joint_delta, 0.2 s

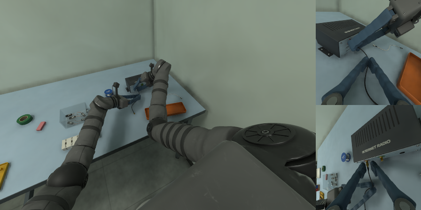R joints 46 -9 41 80 147 120 -54, 712 -293 47, 55 43 -71, -10 -81 -57, 15. L joints 47 -16 -30 44 -127 58 -72, 651 -268 27, 21 -89 -40, -95 -29 14, 0. Camera 87 -44 577, 57 -38 -72, -56 -83 0

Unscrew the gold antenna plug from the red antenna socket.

R545511670414567551444492 L500500500500500500500501
